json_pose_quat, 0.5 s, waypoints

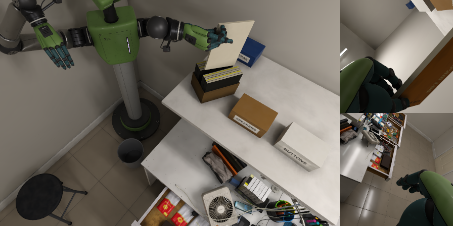R 414 -216 1449, 0 0 -100, 92 40 0, 96, tips 15 -12 123, 21 106 124, 4 106 125, -13 107 122, -28 104 102. L 620 367 1619, -22 97 6, -97 -23 12, 2, tips 20 -33 126, 23 -52 122, 3 -48 120, -11 -45 114, -39 -123 85. Camera 1136 29 2094, -47 15 -87, 26 96 3
{"right": {"position": [0.414, -0.216, 1.449], "rotation": [0.000, -0.549, -0.836, 0.000], "gripper": 0.096, "thumb": [0.015, -0.012, 0.123], "index": [0.021, 0.106, 0.124], "middle": [0.004, 0.106, 0.125], "ring": [-0.013, 0.107, 0.122], "little": [-0.028, 0.104, 0.102]}, "left": {"position": [0.620, 0.367, 1.619], "rotation": [0.419, -0.511, 0.460, 0.593], "gripper": 0.002, "thumb": [0.020, -0.033, 0.126], "index": [0.023, -0.052, 0.122], "middle": [0.003, -0.048, 0.120], "ring": [-0.011, -0.045, 0.114], "little": [-0.039, -0.123, 0.085]}}

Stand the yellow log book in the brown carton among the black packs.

{"right": {"position": [0.413, -0.215, 1.450]}, "left": {"position": [0.621, 0.368, 1.606], "rotation": [0.417, -0.508, 0.462, 0.595], "gripper": 0.000, "thumb": [0.018, -0.056, 0.119], "index": [0.020, -0.041, 0.117], "middle": [0.005, -0.042, 0.116], "ring": [-0.010, -0.044, 0.113]}}
